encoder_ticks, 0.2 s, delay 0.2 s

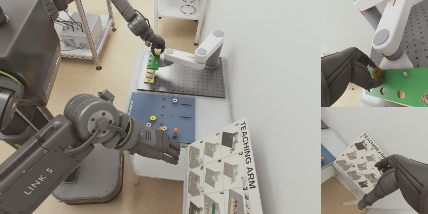R joints 149 79 -131 129 80 -72 51, 443 -299 356, 1 0 -100, 100 0 1, 81, tips 13 -10 103, 18 89 104, 3 90 105, -11 90 102, -24 88 86. L joints 92 68 -118 117 38 -64 96, 486 326 116, -2 -1 -100, -89 -45 2, 14, tips 12 -22 104, 13 -60 105, 5 -36 55, -8 -34 50, -18 -34 45. Torso joints 767. Base. Camera 439 -487 807, 5 57 -82, 100 -5 2
3740,2944,560,3518,2962,1228,2624,81,13,-10,103,18,89,104,3,90,105,-11,90,102,-24,88,86,3096,2821,702,3383,2485,1315,3136,14,12,-22,104,13,-60,105,5,-36,55,-8,-34,50,-18,-34,45,767,0,0,2048

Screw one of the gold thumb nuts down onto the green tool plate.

3719,2948,584,3519,2960,1222,2623,81,13,-10,103,18,89,104,3,90,105,-11,90,102,-24,88,86,3235,2589,517,3282,2741,1135,3631,13,12,-22,104,12,-59,105,5,-36,59,-8,-34,53,-18,-33,48,767,0,0,2048
